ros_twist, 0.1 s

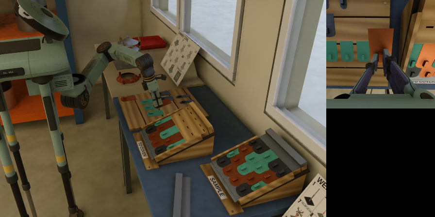R 640 -87 120, 26 0 -97, -5 -100 -1, 11. Base. Camera 169 -1491 942, 29 81 -50, 94 -34 0

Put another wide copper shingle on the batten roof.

twist: {linear: {x: 0.012, y: -0.216, z: 0.020}, angular: {x: 0.00, y: -0.15, z: 0.00}}
gripper: {position: 0.000}
cmd_vel: {linear: {x: 0.000, y: 0.000}, angular: {z: 0.00}}
